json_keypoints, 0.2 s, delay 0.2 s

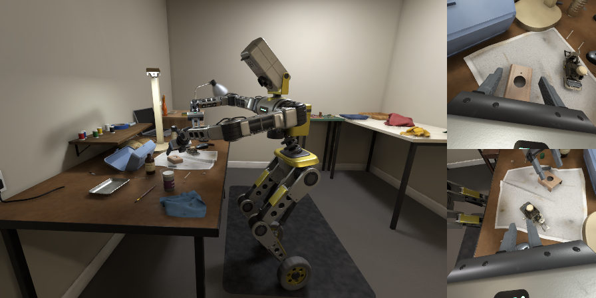R 449 -356 160, 1 72 -69, 100 -2 0, 22. L 593 -124 64, 35 -68 -65, -89 -46 0, 76. Base. Camera 550 1095 424, -19 -94 -28, -98 20 0
{"right": {"points": [447.2, -442.7, 243.0, 427.7, -355.9, 159.8, 469.5, -356.7, 159.6]}, "left": {"points": [551.3, -42.9, 142.0, 550.6, -146.3, 64.4, 635.9, -102.3, 64.4]}, "base": [0.0, 0.0, 0.000]}

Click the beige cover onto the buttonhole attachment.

{"right": {"points": [447.2, -442.7, 242.9, 427.6, -355.9, 159.7, 469.5, -356.7, 159.6]}, "left": {"points": [551.1, -42.9, 139.0, 550.6, -146.2, 61.3, 635.9, -102.1, 61.5]}}
